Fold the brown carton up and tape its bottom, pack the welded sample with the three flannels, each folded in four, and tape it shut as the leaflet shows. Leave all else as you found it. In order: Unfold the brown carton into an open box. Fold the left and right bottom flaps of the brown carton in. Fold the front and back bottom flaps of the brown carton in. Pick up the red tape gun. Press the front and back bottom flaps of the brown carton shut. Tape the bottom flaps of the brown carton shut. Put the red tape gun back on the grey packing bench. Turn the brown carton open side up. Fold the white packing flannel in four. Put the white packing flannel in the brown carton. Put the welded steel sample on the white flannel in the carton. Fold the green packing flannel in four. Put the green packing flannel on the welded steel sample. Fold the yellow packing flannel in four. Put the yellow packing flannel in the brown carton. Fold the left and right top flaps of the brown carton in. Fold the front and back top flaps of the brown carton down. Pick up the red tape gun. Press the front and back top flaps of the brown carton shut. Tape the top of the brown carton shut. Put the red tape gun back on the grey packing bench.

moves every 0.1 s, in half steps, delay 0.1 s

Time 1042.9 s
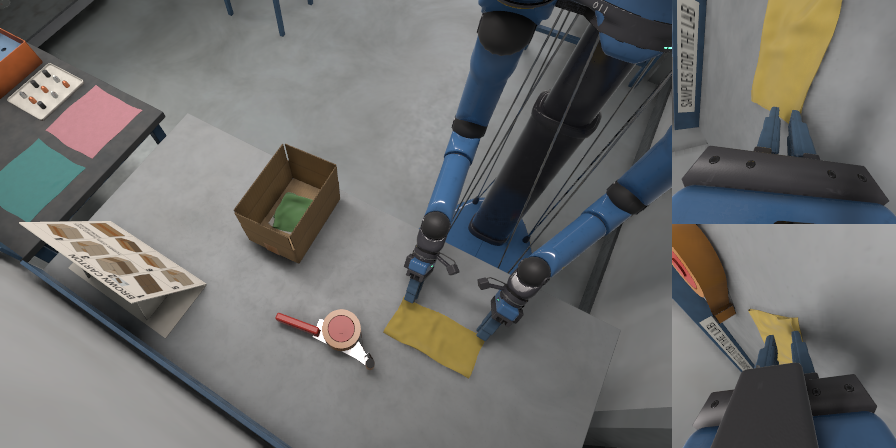C565 R538805330475570433547569555023e582751443 L584805304453570446526569567019e675752382

R509484515 L508482514
R507482511 L506482513
R506482509 L505484510
R505488508 L505488508
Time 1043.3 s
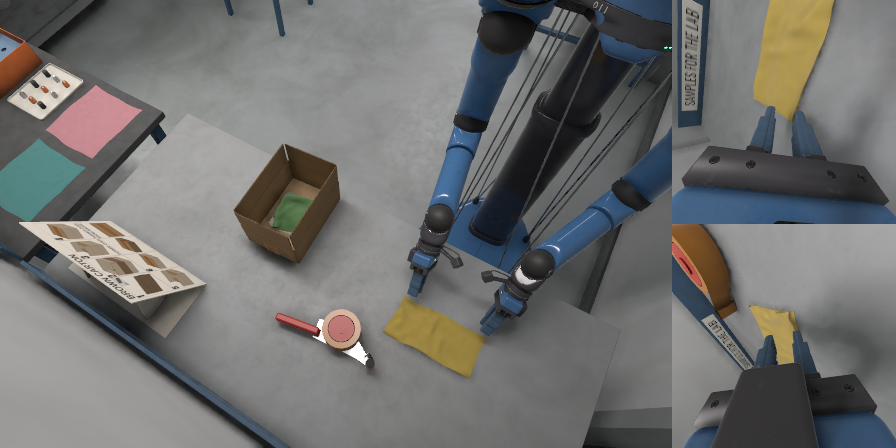C565 R540801333474570433547569555026e583751447 L586801308453570446526569567027e679751384

R502494504 L502494504
R500498500500500500503
hold
hold
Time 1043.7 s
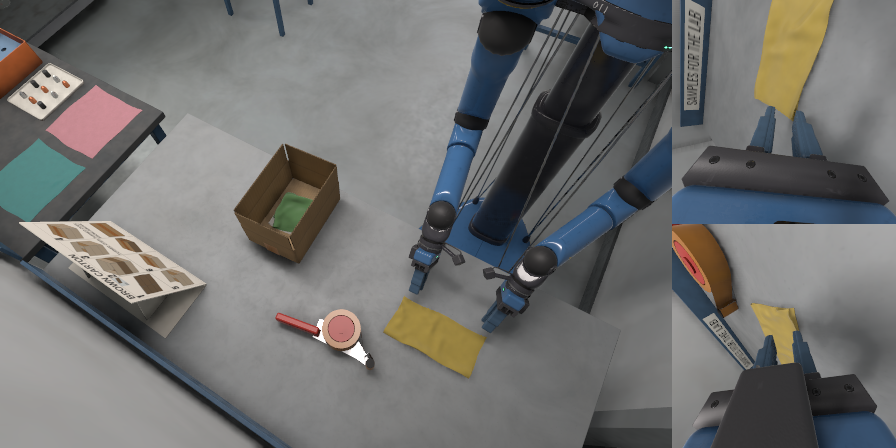C565 R540799335475570433547569555026e584751448 L586800309453570446526569567027e680751385

hold
hold
hold
B503500500
B510498500
